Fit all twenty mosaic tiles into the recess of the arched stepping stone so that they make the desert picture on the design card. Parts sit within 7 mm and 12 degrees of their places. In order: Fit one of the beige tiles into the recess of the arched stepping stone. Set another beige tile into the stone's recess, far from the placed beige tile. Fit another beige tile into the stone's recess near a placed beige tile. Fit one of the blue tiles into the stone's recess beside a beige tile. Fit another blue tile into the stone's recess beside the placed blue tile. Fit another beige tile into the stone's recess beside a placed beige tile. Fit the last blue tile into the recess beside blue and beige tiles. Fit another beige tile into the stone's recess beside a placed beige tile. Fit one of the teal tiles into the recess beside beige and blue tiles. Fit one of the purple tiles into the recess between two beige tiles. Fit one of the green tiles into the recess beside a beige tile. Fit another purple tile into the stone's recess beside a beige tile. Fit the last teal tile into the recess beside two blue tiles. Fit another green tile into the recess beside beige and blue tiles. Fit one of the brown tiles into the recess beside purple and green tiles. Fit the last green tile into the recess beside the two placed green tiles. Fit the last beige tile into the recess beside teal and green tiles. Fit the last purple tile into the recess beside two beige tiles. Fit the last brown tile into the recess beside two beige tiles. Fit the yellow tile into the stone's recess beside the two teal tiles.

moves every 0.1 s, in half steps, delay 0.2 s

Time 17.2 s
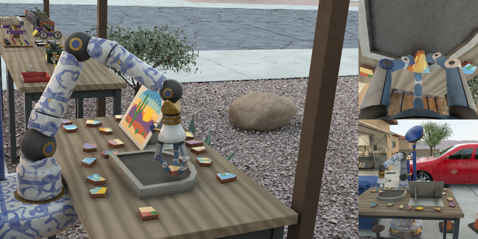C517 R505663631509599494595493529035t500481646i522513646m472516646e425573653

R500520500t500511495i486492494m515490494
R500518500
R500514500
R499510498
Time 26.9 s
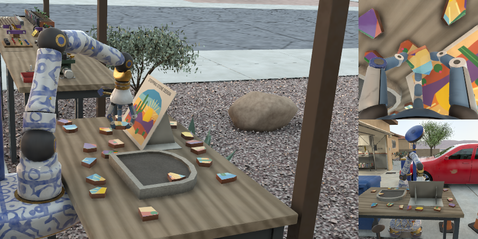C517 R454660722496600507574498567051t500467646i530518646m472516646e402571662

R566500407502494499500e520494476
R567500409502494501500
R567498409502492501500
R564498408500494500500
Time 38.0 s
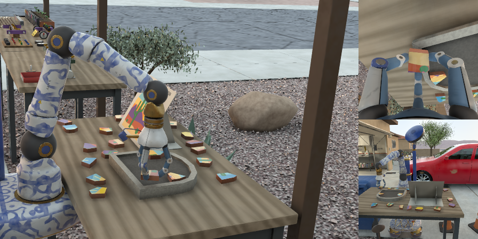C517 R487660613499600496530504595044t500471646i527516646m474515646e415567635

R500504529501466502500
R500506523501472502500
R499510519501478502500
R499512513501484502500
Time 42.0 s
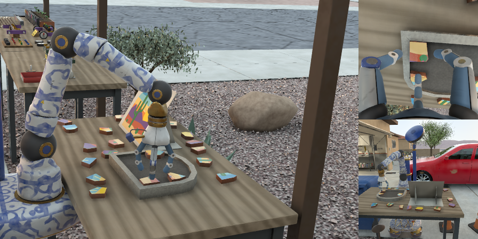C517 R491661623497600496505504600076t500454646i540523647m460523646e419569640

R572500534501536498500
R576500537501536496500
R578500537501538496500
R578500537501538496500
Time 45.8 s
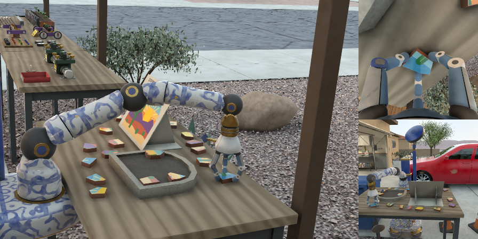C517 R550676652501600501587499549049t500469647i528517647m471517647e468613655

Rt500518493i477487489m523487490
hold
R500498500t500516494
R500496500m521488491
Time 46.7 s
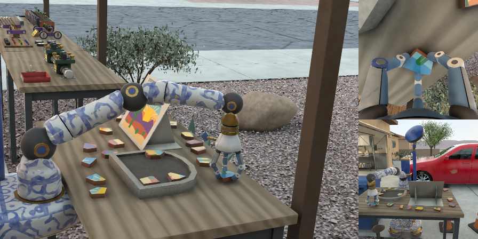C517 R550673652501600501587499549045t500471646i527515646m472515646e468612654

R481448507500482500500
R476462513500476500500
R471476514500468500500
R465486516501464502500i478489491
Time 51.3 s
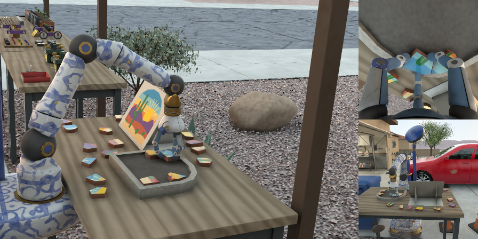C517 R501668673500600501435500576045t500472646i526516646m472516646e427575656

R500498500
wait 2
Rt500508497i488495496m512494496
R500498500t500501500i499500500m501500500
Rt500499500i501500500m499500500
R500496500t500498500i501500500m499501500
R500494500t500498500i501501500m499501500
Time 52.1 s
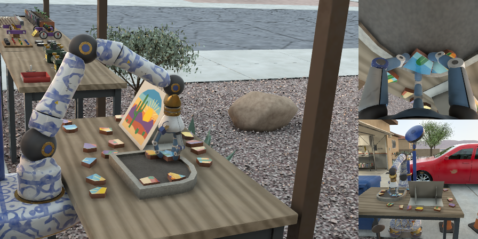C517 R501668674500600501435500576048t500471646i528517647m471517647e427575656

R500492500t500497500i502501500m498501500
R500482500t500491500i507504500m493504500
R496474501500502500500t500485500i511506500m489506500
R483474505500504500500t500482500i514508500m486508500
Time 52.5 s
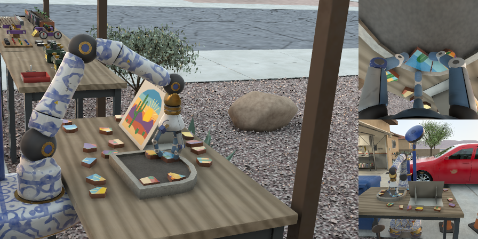C517 R501665674501600501435500576059t500464646i532519647m466520647e427575655

R468480511501506502500i511506500m490506500
R446488517501510502500
R430494523500514500500m498501500
R415498529498516501500
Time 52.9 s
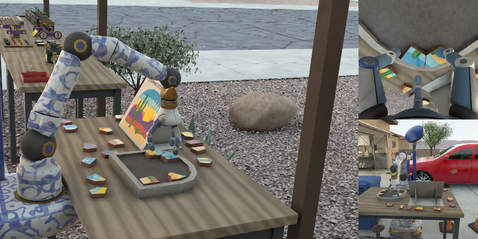C517 R495661676500600501439499579087t500449646i544525647m455526647e421572652

R410500535498516501500
R413500540500516500500
R416498543501518502500
R420498551501518502500
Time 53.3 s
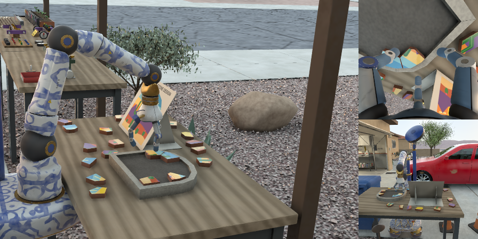C517 R477661683501600501449500586088t500448646i545526647m455526647e410567645

R424500556501516502500
R426500562501516502500
R427500567501518502500
R426500570500518500500
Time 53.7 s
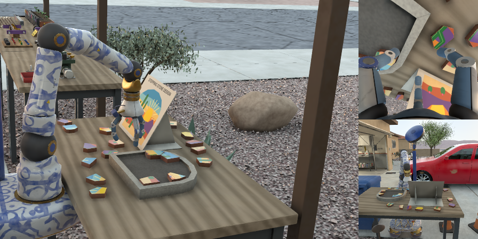C517 R460661694501600501460500592088t500448646i545526647m455526647e405566642

R426500572500518500500
R423500577501520502500
R422500579501520502500e485506535
R420500580501520502500e481508538
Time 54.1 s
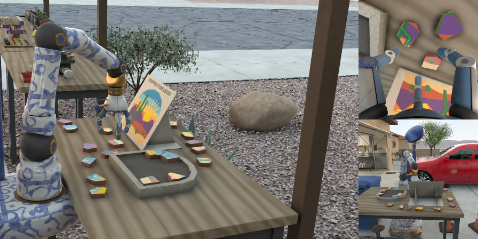C517 R444661709501600500473500596088t500448646i545526647m455526647e403567646

R418500580502520499500e480510541
R418500580502520499500
R418500580502520501500
R420500580501522502500
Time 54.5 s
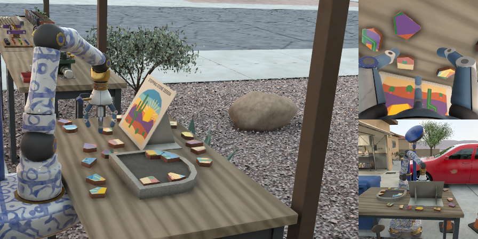C517 R427661726501600500487500599088t500448646i545526647m455526647e399569655

R420500580500522500500
R420500580502520499500
R421500577502518501500
R430502569502518501500
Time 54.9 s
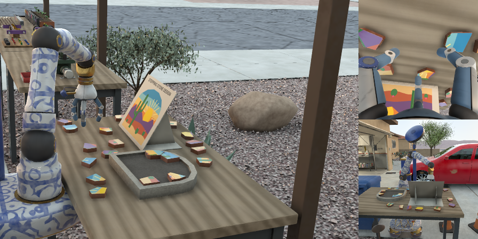C517 R409661742501600499503501600088t500448646i545526647m455526647e394574667

R440504560502516499500
R456510543502510499500
R471518531502506501500
R485516514
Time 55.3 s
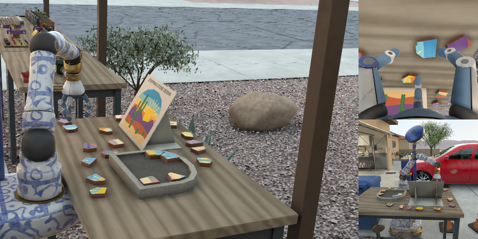C517 R396662755501600499514501599088t500448646i545526647m455526647e389580677

R495510505
R500504500500500500500
hold
hold
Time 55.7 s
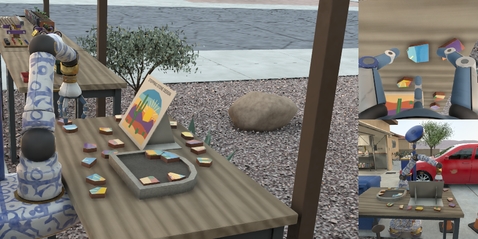C517 R394665757500600500515500599088t500448646i545526647m455526647e389581679

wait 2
R498510501t500505501i496498500m504498500e492502500
R498522499
R498532499502502501500t500505500i496498500m504498500
R498538499t500505500i496497500m504497500
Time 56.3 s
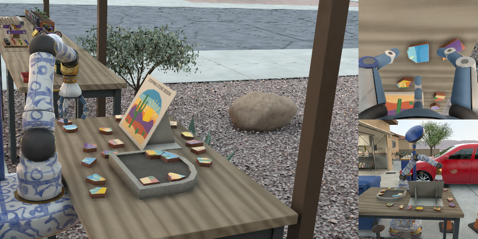C517 R394666757500600500515500599084t500451647i543525647m456525647e388582679

R498536499t500505500i496497500m504497500
R498530499t500505500i496497500m504497500
R498518501t500505500i495498500m505498500
R500510500t500506500i495498500m505498500
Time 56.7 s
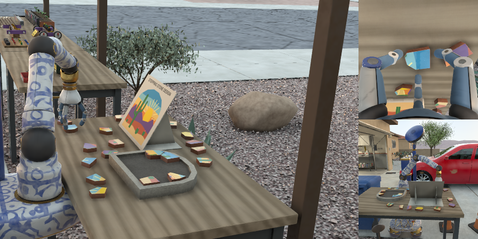C517 R393674757499600501516499599073t500457647i539522647m461522647e387583681

Rt500505500i495498500m505497500
Rt500506500i495497500m505497500
Rt500500499i495497500m501499500
Rt500507498i492495498m508495498
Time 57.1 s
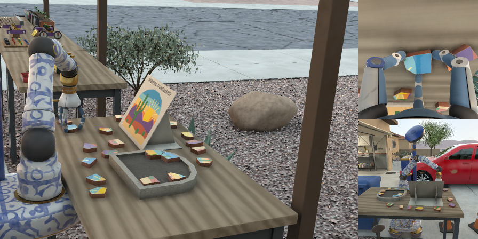C517 R393676757499600501516499599061t500463647i533520647m466520647e387583681

Rt500514496i484490494m517490494
Rt500520494i478487491m524486491
hold
hold
R500496500m521486492
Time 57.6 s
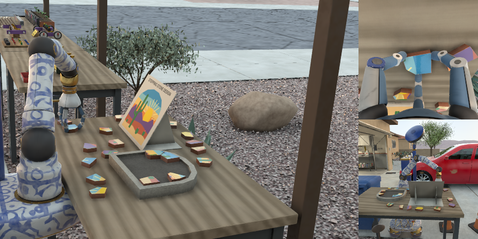C517 R393676757499600501516499599057t500464646i531519646m468519646e387583681

R499490498
R499478498
R502464499
R505448496500502500500
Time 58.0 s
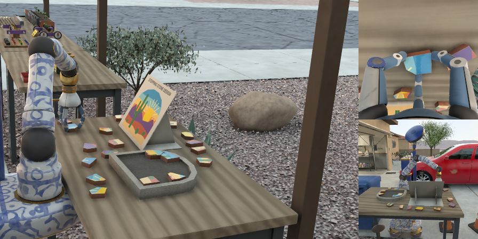C517 R393674757499600501516499599057t500464646i531519646m468519646e388582680

R512438491500504500500
R523442479500510500500
R535458470498514501500
R549478458499520502500
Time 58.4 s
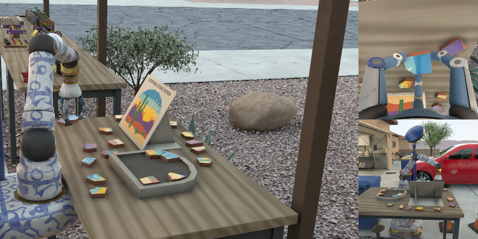C517 R396662755500600501519499598057t500464646i531519646m468519646e389579676

R561492448501526502500
R572498437498530501500
R581498430498532501500
R584498429498534501500
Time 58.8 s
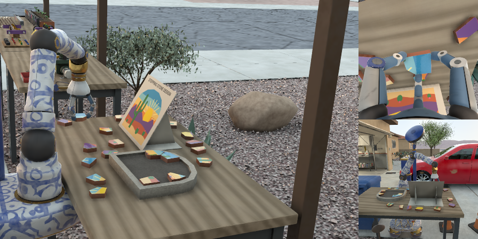C517 R408660744498600501536500593057t500464646i531519646m468519646e393574667

R586498427498536501500e516484460
R586498427498536501500e513486465
R584498428498536501500
R586498427496536501500i480487492m521485492
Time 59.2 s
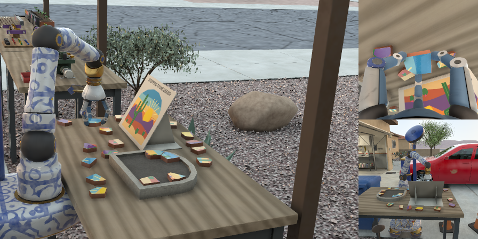C517 R426659729498600501559501581057t500464646i531519646m468519646e397570658

R586500427496536501500
R584500428498534499500
R583498426498534499500
R584498428498536501500
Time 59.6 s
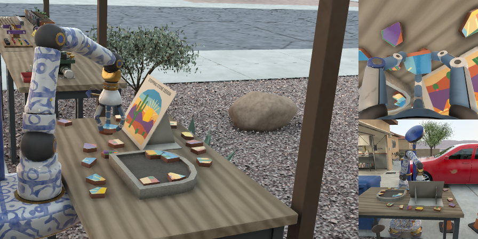C517 R445660714497600500578502563057t500464646i531518646m468519646e402568653

R586498429498536501500
R586500427496536499500
R584500428496536499500
R584500428498534501500
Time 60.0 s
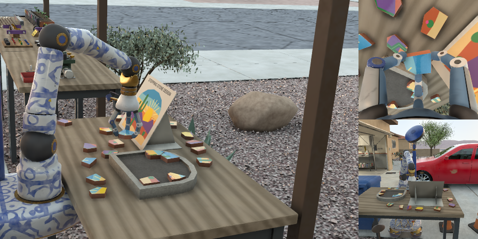C517 R463659699496600500591504541057t500464646i531518646m468519646e406568651

R586498427498534501500
R586498427498536499500e533516528
R584500429496536499500
R583500430496534499500
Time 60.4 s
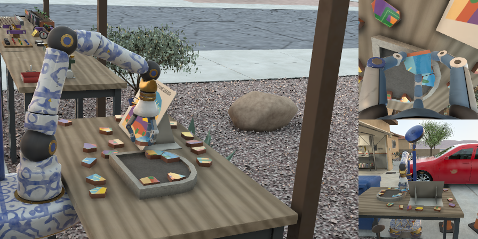C517 R481659684495600500599505516057t500464646i531518646m468519646e413570655

R583500430498534499500m520484492
R574500436498530499500
R566502445498526499500
R549508458498520499500
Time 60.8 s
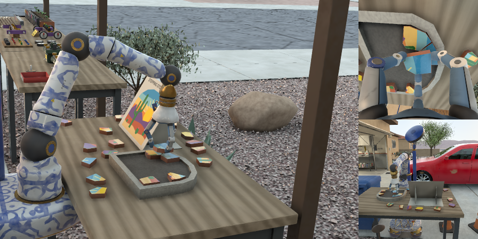C517 R500660668494600499599505489057t500464647i531518646m467518646e423576660

R532514473499514498500
R515512486499508498500
R505508496
R500504500
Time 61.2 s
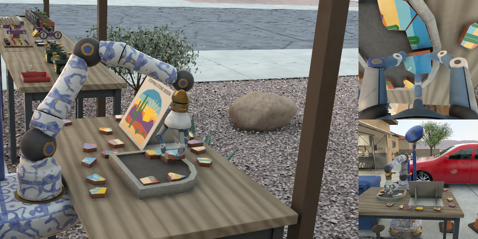C517 R506662663495600499598505480057t500464647i531518646m467518646e430579662

hold
Ri481486492
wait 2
R502502501499500502500
R507506502
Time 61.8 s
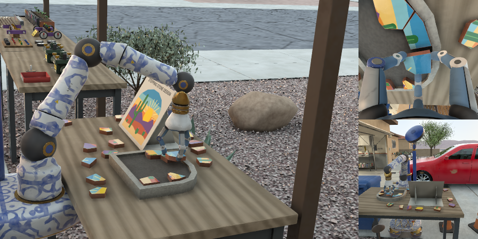C517 R506663663495600498598504480057t500464647i531518646m467518646e430579662

R507508504
R503508503
R500514500
R502518499
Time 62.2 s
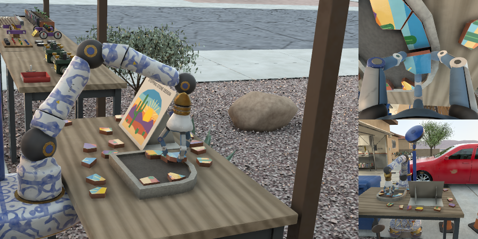C517 R507664664494600498598506480057t500464647i531518646m467518646e432581663

R502512499
R501504502
R501500502
hold
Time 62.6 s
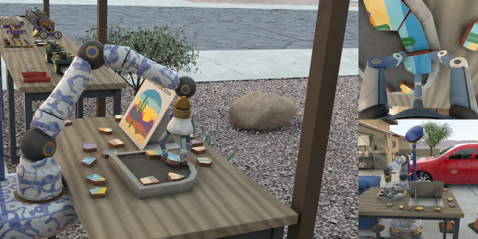C517 R507667664494600498598505480057t500464647i531518646m467518646e433581664

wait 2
Rt500510498i490492497m511492497
R500498500t500501500i499500500m501500500
R500496500t500499500i501501500m499500500
Rt500499500i501501500m499501500
R500496500t500498500i501500500m498500500
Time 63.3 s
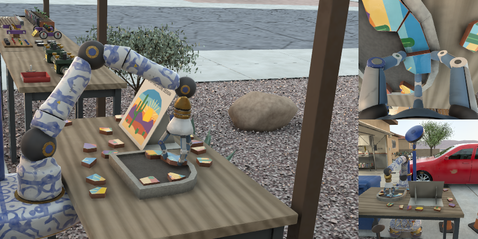C517 R507667664494600498598505480060t500462647i533519647m466519647e433581664

R500492500t500498500i502501500m498501500
R500484500t500497500
R500478500i502501500m499501500
R504480505500504500500
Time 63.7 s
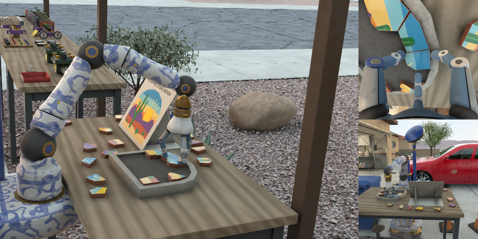C517 R507665664494600498598505480065t500460647i534520647m464520647e432581663

R505486511500510500500
R507490517499516498500
R510494522499522498500
R514496529499530498500
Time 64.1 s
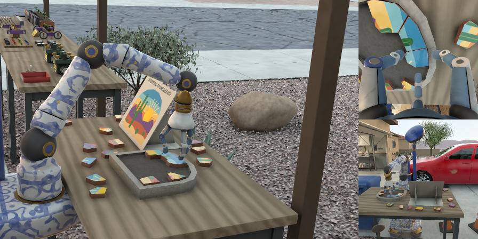C517 R508662666494600498596505474066t500459647i535520647m464520647e432581664

R516498535499534498500
R516498537499536496500e506520529
R516498537499538496500
R517500539499538496500
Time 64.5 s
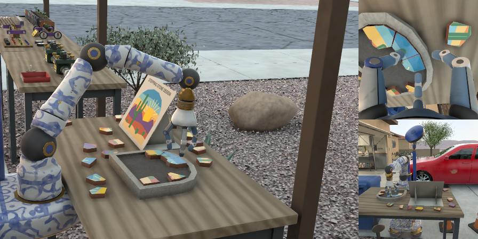C517 R511661673496600499588503452066t500459647i535520647m464520647e434585668

R516500537499538496500
R516500537501538496500
R517500539501538498500
R519500538501538498500
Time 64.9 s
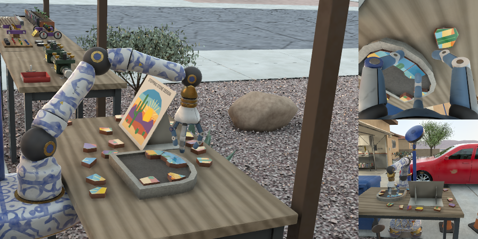C517 R515661681498600499571501430066t500459647i535520647m464520647e436589673

R519500538501538496500
R517500539501538496500
R517500541501538498500
R518500543501538498500
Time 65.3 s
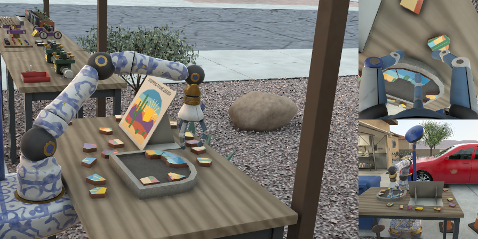C517 R518661689499600500549500413066t500459647i535520647m464520647e438594677

R520500544501538498500
R521500546501536498500
R521500546501532498500
R519500547501526498500
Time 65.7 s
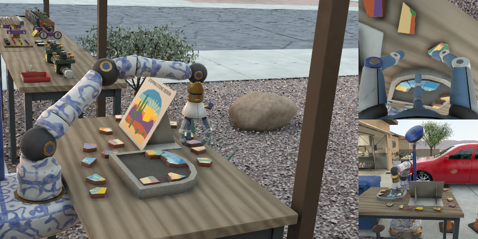C517 R523661700501600500520500402066t500459647i535520647m464520647e443601680

R520500544501518498500
R520502544501510498500
R517506541
R515512533502500499500
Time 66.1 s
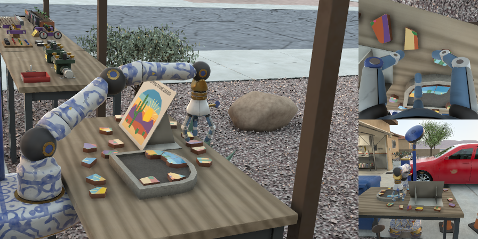C517 R526661708502600500509500400066t500459647i535520647m464520647e449608681

R513518524
R508516512
R504508505
R502504501
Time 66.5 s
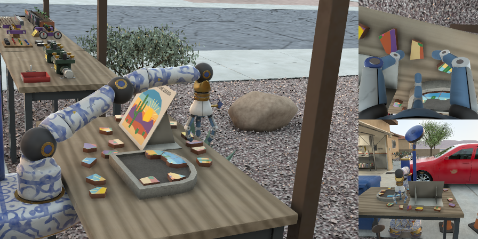C517 R529664714502600501509501400066t500459647i535520647m464520647e455615680

hold
hold
hold
hold
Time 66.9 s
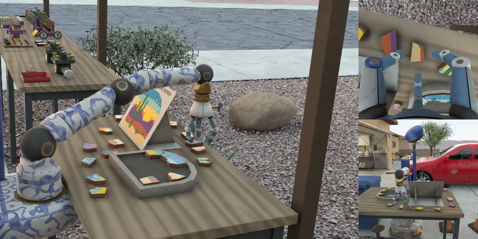C517 R529665714502600501509501400066t500459647i535520647m464520647e455615679

hold
R499510498t500506500i496497500m505498500
R498522499499500502500
R496532499t500506500i496497500m505497500
R498538501501500502500t500506500i496498500m504497500
R498536501501500502500t500506500i496498500m504497500
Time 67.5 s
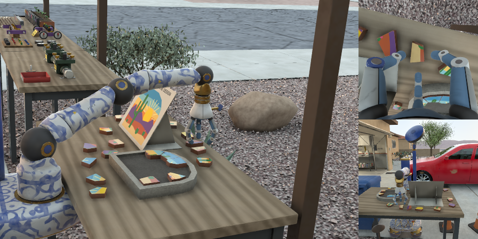C517 R529668714501600501509500400058t500464647i532518647m468519647e454616681

R499530498t500506500i496498500m505497500
R500520500t500506500i496498500m505497500
R498510501t500506500i496498500m505497500
R500504500t500506500i496498500m505497500
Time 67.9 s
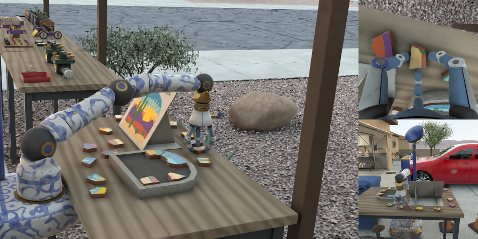C517 R528675714500600501509501400045t500471647i528516647m473515647e454617682

Rt500506500i496498500m505497500
Rt500504498i496498498m504498498
Rt500510495i488492495m512493494
Rt500516492i480488490m520488489
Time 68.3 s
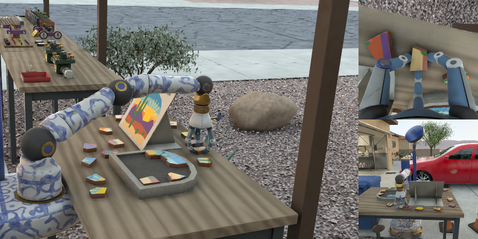C517 R528676714500600501509501400037t500476648i525515647m477514647e453617682

Rt500518492i478487489m522487489
Rm520488489
Rm520488490
hold
R500496500
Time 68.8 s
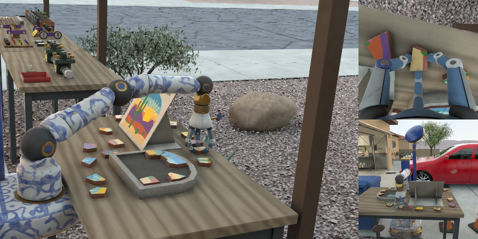C517 R528676714500600501509501400034t500477646i524514646m478513646e453617682

R498492499
R498478499
R495464497
R493448489500498500500
R491440482498494501500e494478491
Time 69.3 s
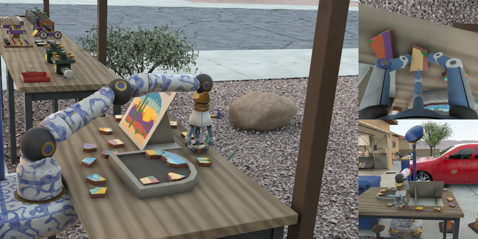C517 R528672714500600501509501400034t500477646i524514646m478513646e453615682

R490444470498488501500e486472495
R489458459498482501500e476464496
R488474447498476501500i480486489
R488488441498472499500
